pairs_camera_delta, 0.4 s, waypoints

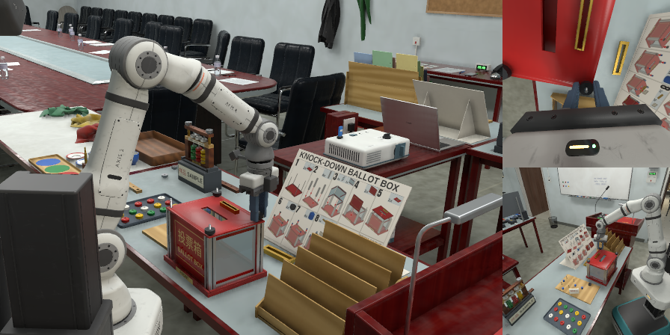R 19 123 1410, -2 94 33, 60 -25 76, 25. Base. Camera 755, 2 -95 -32

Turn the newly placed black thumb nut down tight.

position x=+0 y=+0 z=+0 rotation rx=-1.0 ry=+49.2 rz=+16.8 grip=-25 | base forward=+0 left=+0 turn_left=+0.0
